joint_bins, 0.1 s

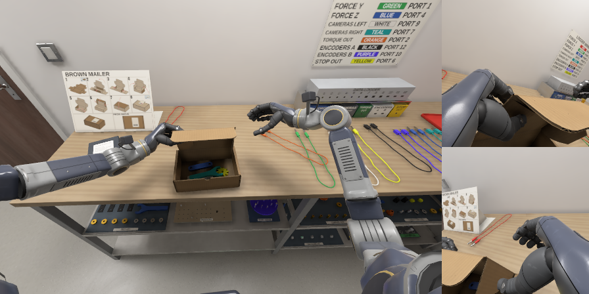R joints 46 51 -42 85 80 -66 22, 595 -165 1109, 6 82 -57, 99 3 15, 69, tips 15 4 124, 21 88 125, 4 88 125, -12 89 122, -27 91 109. L joints 44 90 -124 78 63 35 92, 607 79 1058, 8 -95 -31, -94 3 -33, 3, tips 16 -31 123, 21 -49 125, 5 -50 124, -12 -51 120, -27 -53 109. Torso joints 607. Base. Head -5 44. Camera 115 -7 1472, 71 -6 -70, -9 -100 0

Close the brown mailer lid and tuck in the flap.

124 140 120 139 112 121 148 181 128 128 128 128 128 128 128 128 128 128 128 128 128 128 128 132 123 131 130 125 130 113 0 128 128 128 128 128 128 128 128 128 128 128 128 128 128 128 128 128 128 128 128 128
